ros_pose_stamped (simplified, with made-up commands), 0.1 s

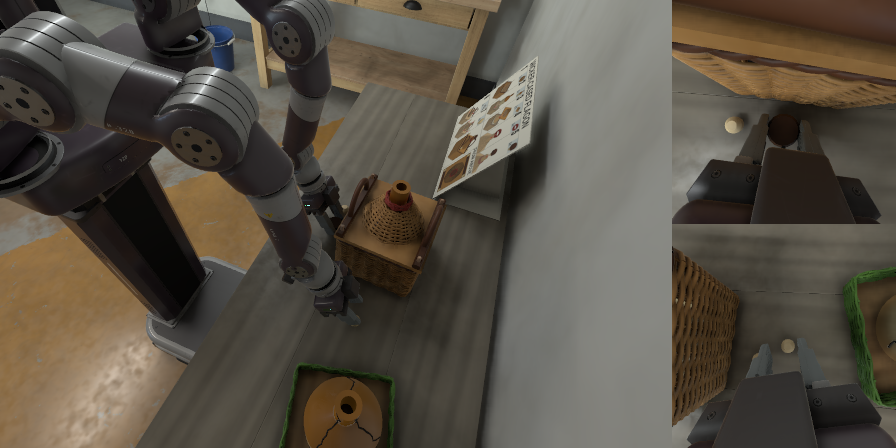R 553 -58 63, 46 12 -88, 24 -97 -1, 38. L 424 159 32, 48 -4 -88, -10 -100 -1, 43. Base. Camera 603 -359 766, -19 56 -80, 93 38 4
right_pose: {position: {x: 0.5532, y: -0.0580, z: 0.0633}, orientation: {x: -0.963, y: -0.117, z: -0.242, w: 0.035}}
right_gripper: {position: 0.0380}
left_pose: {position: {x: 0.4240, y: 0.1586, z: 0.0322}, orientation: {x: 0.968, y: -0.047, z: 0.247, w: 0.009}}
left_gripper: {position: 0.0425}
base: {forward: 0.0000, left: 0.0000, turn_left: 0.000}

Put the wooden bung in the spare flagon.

right_pose: {position: {x: 0.5533, y: -0.0580, z: 0.0632}, orientation: {x: -0.963, y: -0.117, z: -0.242, w: 0.035}}
left_pose: {position: {x: 0.4239, y: 0.1588, z: 0.0382}, orientation: {x: 0.968, y: -0.047, z: 0.248, w: 0.009}}
left_gripper: {position: 0.0325}
base: {forward: -0.0001, left: -0.0001, turn_left: 0.000}
